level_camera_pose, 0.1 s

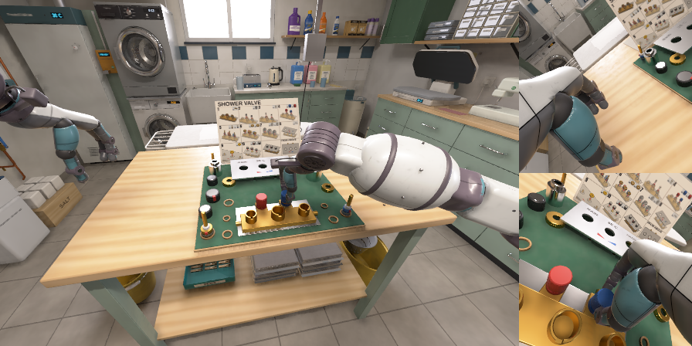R 91 406 500, -2 100 -1, -14 1 99, 17, tips 21 32 153, 23 83 155, 9 56 79. L -412 246 419, 0 100 1, 0 1 -100, 75, tips 21 -11 154, 30 -105 155, 6 -106 154. Base. Head -10 33. Camera 482, 0 55 84, 100 0 0
R523601375498600499486501599017t500500500i500500500m500500500 L397561355500600501500501400075t500500500i500500500m500500500 B500500500 E500500

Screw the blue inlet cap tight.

R522601375499600500528500596002t501505499i501494499m500499501 L397562355500600501500501400075 E500501
